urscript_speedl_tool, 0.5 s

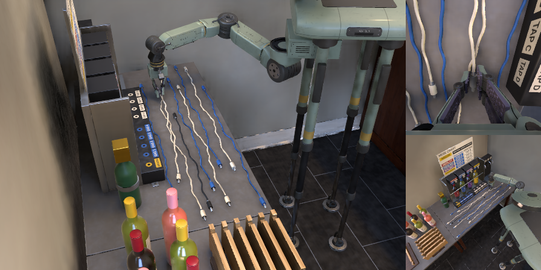R -235 1105 1727, -1 100 3, -95 0 -31, 14. Base. Camera 1924, -2 62 78, 100 3 0

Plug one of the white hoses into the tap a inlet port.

speedl(in_tool([0.032, 0.009, -0.121, -0.01, 0.67, 0.02]), a=5)
rq_move(255)
set_base([0.000, 0.000, 0.000])
